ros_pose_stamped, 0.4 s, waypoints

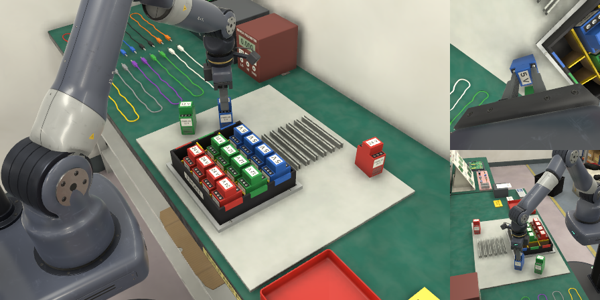R 526 245 87, 0 -1 -100, -44 -90 1, 27. Base. Camera 81 -622 756, 34 68 -65, 86 -50 -7
pose: {position: {x: 0.5261, y: 0.2455, z: 0.0868}, orientation: {x: 0.974, y: -0.228, z: -0.002, w: 0.003}}
gripper: {position: 0.0274}
base: {forward: 0.0000, left: 0.0000, turn_left: 0.000}

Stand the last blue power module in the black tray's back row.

pose: {position: {x: 0.5256, y: 0.2448, z: 0.1158}, orientation: {x: 0.970, y: -0.245, z: -0.002, w: 0.004}}
gripper: {position: 0.0000}
base: {forward: -0.0001, left: 0.0000, turn_left: 0.000}
